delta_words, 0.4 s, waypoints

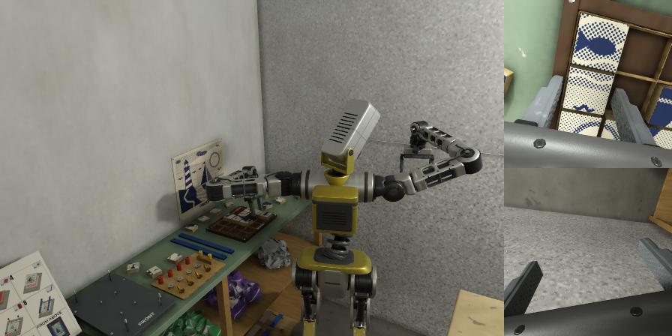R 717 685 1683, 0 100 0, -97 0 25, 110. L -26 889 1774, 13 99 -9, -56 0 -83, 56. Base. Camera 920, -2 35 94, 100 6 0

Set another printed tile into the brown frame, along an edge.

L up 10 tipaway 0
